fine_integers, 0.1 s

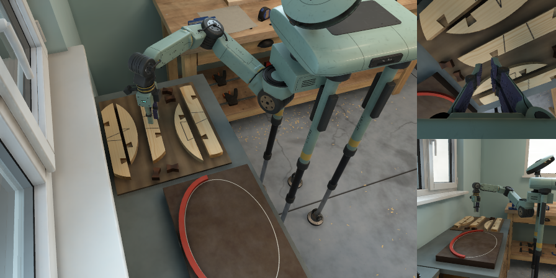R 714 -63 163, -1 1 -100, -46 -89 -1, 18. Base. Camera 777 874 1097, -20 -62 -76, -96 29 1
71383,-6258,16281,-30445,7423,126,1809,0,0,0

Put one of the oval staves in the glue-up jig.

73627,-8755,15422,-29204,11467,40,1810,-11,-21,0
